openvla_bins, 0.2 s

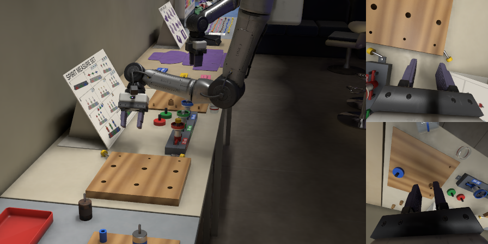R 57 -262 2098, -2 93 36, 45 33 -83, 28. L -175 7 1604, -9 98 -19, -99 -7 11, 44. Base. Camera 701, 2 -93 -36

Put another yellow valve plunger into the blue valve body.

128 128 128 128 128 128 77 108 138 126 161 87 113 120 128 128 128
